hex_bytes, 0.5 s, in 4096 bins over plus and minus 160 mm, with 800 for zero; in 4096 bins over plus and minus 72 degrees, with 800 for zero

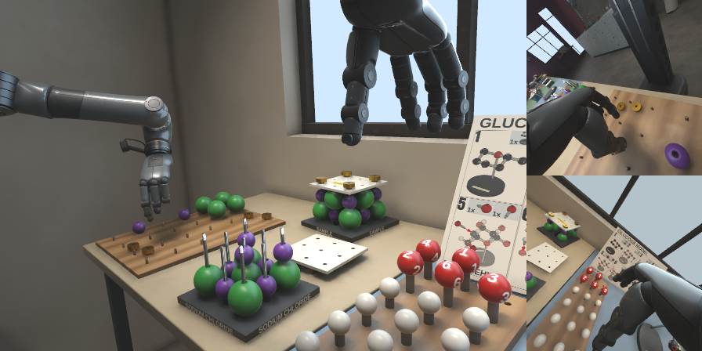R 126 37 380, 0 100 0, 80 0 60, 96, tips 17 -13 122, 29 106 123, 6 107 125, -18 107 121. L -277 247 863, 1 100 0, -13 0 99, 22, tips 17 -20 124, 26 -73 125, 6 -44 75, -13 -40 67. Base. Camera 329, -2 20 98, 100 8 0

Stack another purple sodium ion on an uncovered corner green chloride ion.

800800800800800800000800800800800800800800800800800800800A59AE391F8047FD7E7C4D800800800800800800800800800800800800800800800
